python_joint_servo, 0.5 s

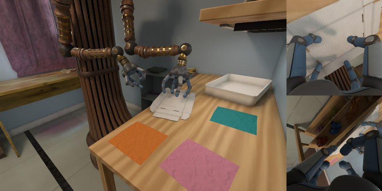R joints -4 -31 -25 122 -26 -55 24, 430 -23 882, 63 10 -77, 77 6 64, 15, tips 0 0 179, 34 0 132, 0 35 132, -34 0 132. L joints -57 23 71 86 0 -99 117, 622 94 841, 0 -36 -93, 62 -73 28, 131, tips 0 68 179, 67 0 179, -1 -83 175, -67 0 179. Torso joints 545. Base. Camera 1010 -642 1178, -62 68 -40, 75 66 -4
right.servo_j([-0.076, -0.544, -0.438, 2.122, -0.446, -0.956, 0.414])
right.gripper.move(0.015)
right.move_thumb(0.000, 0.000, 0.179)
right.move_index(0.034, 0.000, 0.132)
right.move_middle(0.000, 0.035, 0.132)
right.move_ring(-0.034, 0.000, 0.132)
left.servo_j([-0.986, 0.394, 1.232, 1.509, -0.008, -1.724, 2.035])
left.gripper.move(0.131)
left.move_thumb(0.000, 0.068, 0.179)
left.move_index(0.067, 0.000, 0.179)
left.move_middle(-0.001, -0.083, 0.175)
left.move_ring(-0.067, 0.000, 0.179)
torso.move(0.545)
base.move(0.000, 0.000, 0.000)

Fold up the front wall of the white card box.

right.servo_j([-0.123, -0.577, -0.372, 2.132, -0.396, -0.880, 0.351])
right.move_thumb(0.000, 0.000, 0.178)
left.servo_j([-0.946, 0.405, 1.132, 1.482, -0.072, -1.713, 1.908])
left.gripper.move(0.146)
left.move_thumb(0.000, 0.080, 0.179)
left.move_index(0.080, 0.000, 0.179)
left.move_middle(0.000, -0.083, 0.179)
left.move_ring(-0.079, 0.000, 0.179)
